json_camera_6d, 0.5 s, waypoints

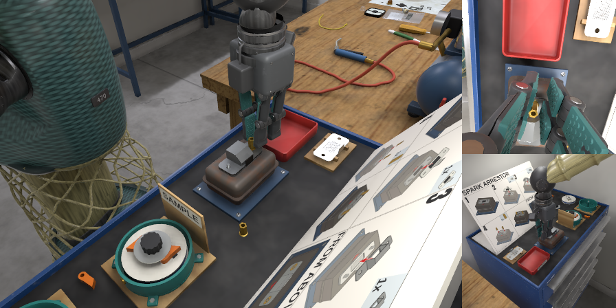R 50 -41 563, 6 74 67, 61 50 -61, 14. Camera 438, -5 -74 -67
{"arm": {"position": [0.050, -0.041, 0.563], "rotation": [0.787, -0.447, 0.425, 0.614, 0.500, -0.611], "gripper": 0.014}}

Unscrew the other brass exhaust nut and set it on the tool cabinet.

{"arm": {"position": [0.053, -0.037, 0.558], "rotation": [0.935, -0.277, 0.220, 0.348, 0.608, -0.713], "gripper": 0.000}}
